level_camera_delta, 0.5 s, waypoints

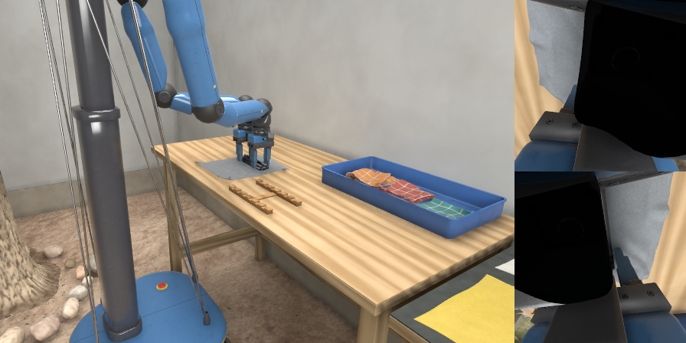R 19 460 1437, -1 100 2, 84 0 54, 51. L -42 461 1529, 1 100 -1, -84 0 -54, 48. Base. Camera 478, 0 32 95, 100 -1 0

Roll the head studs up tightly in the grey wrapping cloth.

R499491499500501500497 L500490499501501500501 B500500500
